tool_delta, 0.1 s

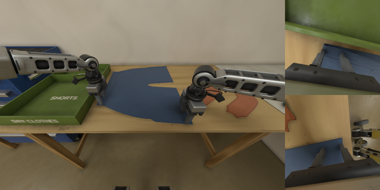R 201 364 278, 0 100 0, 1 0 -100, 47. L -226 364 393, 0 100 0, -1 0 100, 48. Base. Head 0 40. Camera 1182, 0 65 76, 100 0 0

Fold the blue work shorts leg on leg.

R500500502 L500500502 B500500500
